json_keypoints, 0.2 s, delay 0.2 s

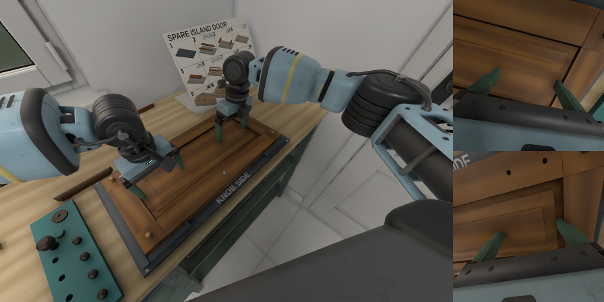R 618 -169 44, -4 10 -99, 46 -88 -11, 110. L 491 70 46, 4 -8 -100, -47 88 -8, 110. Base. Head -17 49. Camera 205 -23 440, 63 -19 -75, -29 -96 0
{"right": {"points": [623.4, -181.0, 163.8, 588.2, -111.9, 51.5, 647.9, -226.5, 37.5]}, "left": {"points": [487.0, 79.4, 165.7, 461.0, 127.4, 40.6, 521.7, 13.0, 51.7]}, "base": [0.0, 0.0, 0.000], "head": [-0.299, 0.849]}

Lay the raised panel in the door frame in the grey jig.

{"right": {"points": [620.4, -178.0, 162.6, 585.4, -107.6, 51.1, 645.9, -221.2, 35.7]}, "left": {"points": [484.5, 77.1, 163.7, 461.5, 122.8, 37.2, 522.0, 8.7, 51.7]}, "base": [-0.2, 0.1, 0.000], "head": [-0.297, 0.849]}
